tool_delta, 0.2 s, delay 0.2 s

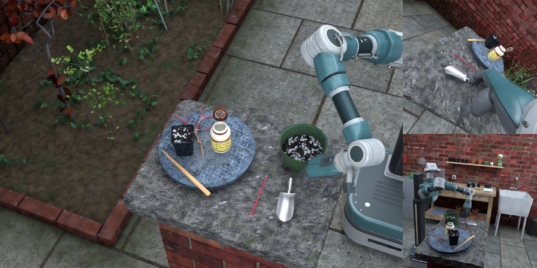R 231 1348 871, 0 100 0, -93 0 36, 34, tips 15 22 124, 24 71 126, 6 71 125, -10 40 66, -22 39 60. Camera 1416, -6 78 63, 100 7 0

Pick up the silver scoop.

R497517502506500497501t500500500i500499500m500500500r500500500l501500500
